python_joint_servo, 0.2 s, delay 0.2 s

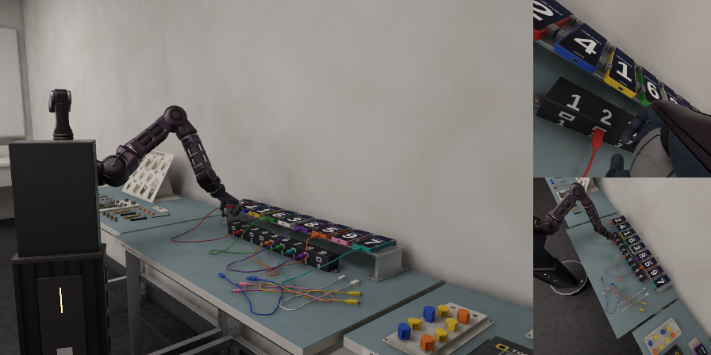R joints 147 40 101 120 -38 -31 -127, 128 -595 103, 1 -2 -100, 11 -99 2, 8, tips 15 25 91, 15 55 92, 6 36 62, -8 34 55, -18 33 50. Torso joints 648. Base. Camera -1610 -302 569, 96 -24 -17, -25 -97 1
arm.servo_j([2.563, 0.696, 1.755, 2.099, -0.669, -0.544, -2.216])
arm.gripper.move(0.008)
arm.move_thumb(0.015, 0.025, 0.091)
arm.move_index(0.015, 0.055, 0.092)
arm.move_middle(0.006, 0.036, 0.062)
arm.move_ring(-0.008, 0.034, 0.055)
arm.move_little(-0.018, 0.033, 0.050)
torso.move(0.648)
base.move(0.000, 0.000, 0.000)

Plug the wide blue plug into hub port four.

arm.servo_j([2.607, 0.779, 1.588, 2.018, -1.174, -0.879, -2.302])
arm.move_index(0.014, 0.055, 0.091)
arm.move_ring(-0.008, 0.035, 0.055)
arm.move_little(-0.017, 0.032, 0.050)
